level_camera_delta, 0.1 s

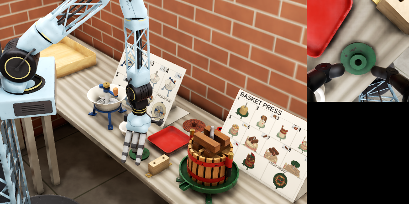R -58 1170 1516, -1 100 0, -26 0 -96, 50, tips 0 -37 159, 30 123 158, 0 36 161, -30 124 158. Base. Camera 1218, 0 53 85, 100 0 0

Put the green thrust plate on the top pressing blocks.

R499527500500500500501t500500499i500502499m500500500r500502499 B500500500
